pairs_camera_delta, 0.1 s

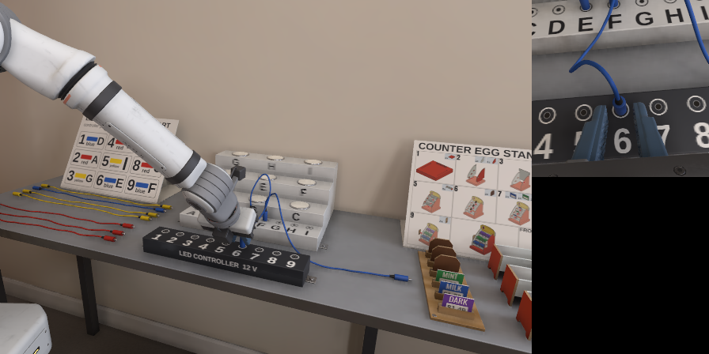R -59 138 773, 19 53 83, 95 13 -29, 25. Base. Camera 427, 3 -96 -29

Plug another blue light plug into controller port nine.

position x=-3 y=-32 z=-21 rotation rx=+0.0 ry=-0.2 rz=+0.0 | base forward=+0 left=+0 turn_left=+0.0
